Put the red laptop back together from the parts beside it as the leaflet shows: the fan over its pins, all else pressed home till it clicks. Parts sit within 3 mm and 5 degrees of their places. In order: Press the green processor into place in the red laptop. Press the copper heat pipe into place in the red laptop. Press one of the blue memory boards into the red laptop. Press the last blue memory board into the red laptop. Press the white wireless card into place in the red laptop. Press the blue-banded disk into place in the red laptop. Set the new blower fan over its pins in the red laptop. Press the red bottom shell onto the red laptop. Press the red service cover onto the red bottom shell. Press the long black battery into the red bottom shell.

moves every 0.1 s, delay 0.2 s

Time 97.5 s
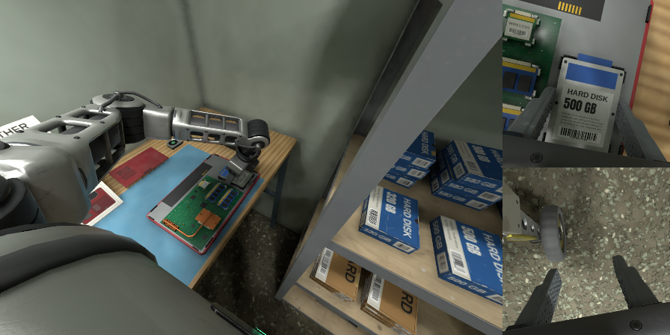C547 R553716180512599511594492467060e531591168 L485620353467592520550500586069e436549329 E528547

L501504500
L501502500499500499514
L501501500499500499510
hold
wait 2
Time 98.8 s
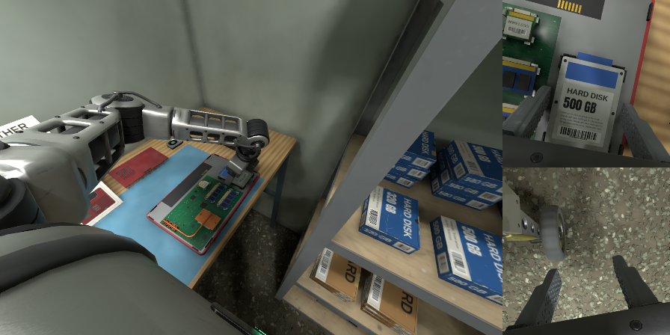C547 R552716180512599510594492467060e531591167 L485620352468593519550500586079e435549328 E528547

L500492500
L499484501
L495475504
L488472508500501500500
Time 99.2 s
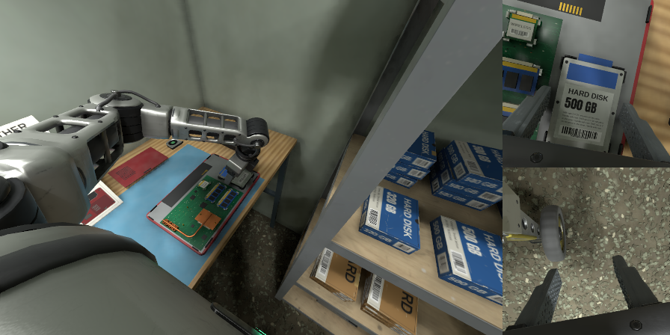C547 R552716180512599510594492467060e531591167 L485618352468593519550500586079e435549328 E528547

L474481517501502501500e480485497
L461493527501502502503e473488493
L455499531501502502500e473492491
L455501531501502501495e474493490
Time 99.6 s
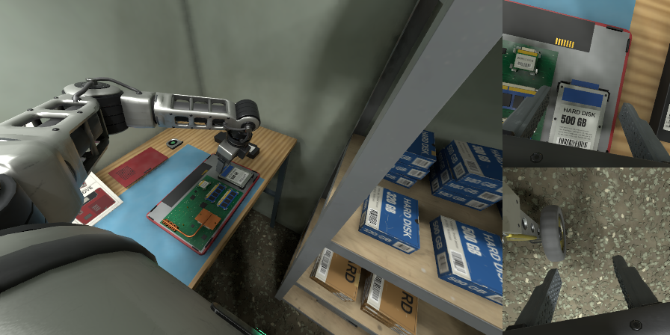C547 R552716180512599510594492467060e531591167 L477609358467592520552500585079e429543328 E528547

L455500531501503501500
L455500531501503502500
L455500531501502502500
L455500530501502501500
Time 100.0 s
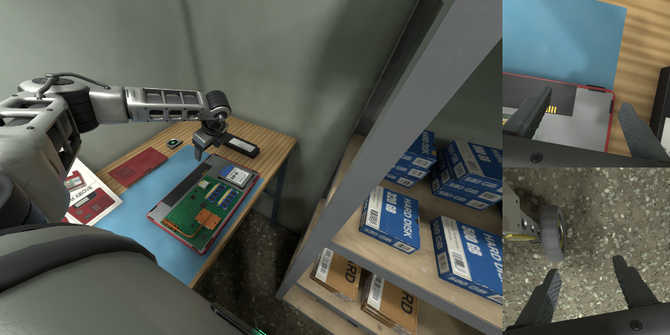C547 R553715180512599510594492467060e530591167 L457609372466591522555500583077e417540324 E528547

L455499530502502501500
L456499531502502502503
L456500531501503502500
L456502530501503501495
